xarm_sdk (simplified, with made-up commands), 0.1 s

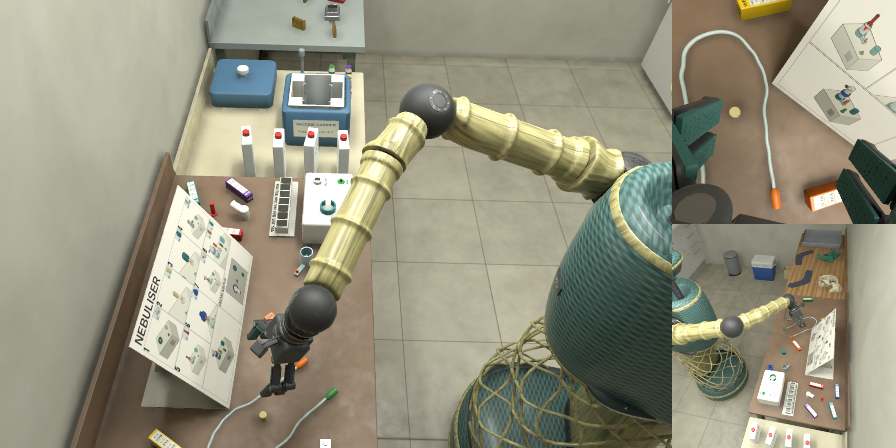R 799 307 129, 43 9 -90, 47 -87 14, 112. Base. Camera 574 826 1192, 11 -65 -75, -98 -19 2
arm.set_servo_cartesian([799.3, 306.7, 129.2, 171.4, -24.5, 31.9])
arm.set_gripper_position(849)
base.move(0.0, 0.0, 0.0)

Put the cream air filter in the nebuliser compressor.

arm.set_servo_cartesian([803.9, 337.0, 117.9, 175.2, -25.4, 34.8])
base.move(0.1, 0.0, 0.0)
